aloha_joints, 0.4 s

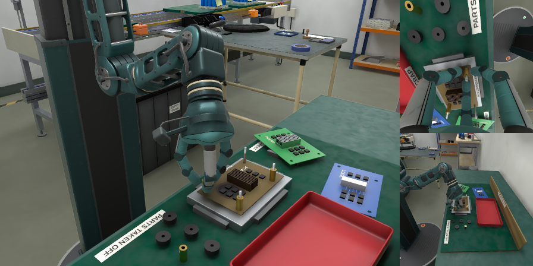R joints -16 0 119 -25 -87 -145, 414 49 66, 0 0 -100, -91 42 0, 22, tips 0 -19 152, 17 10 152, -17 10 152. Torso joints 705. Base. Camera 842 -242 428, -75 49 -46, 54 84 0
[-0.282, 0.003, 2.080, -0.436, -1.524, -2.532, 0.15, 0.000, -0.019, 0.152, 0.017, 0.010, 0.152, -0.017, 0.010, 0.152, 0.705, 0.000, 0.000, 0.000]

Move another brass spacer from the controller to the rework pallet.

[-0.282, -0.006, 2.062, -0.437, -1.499, -2.519, 0.08, 0.000, -0.012, 0.152, 0.011, 0.007, 0.152, -0.012, 0.007, 0.152, 0.705, 0.000, 0.000, 0.000]
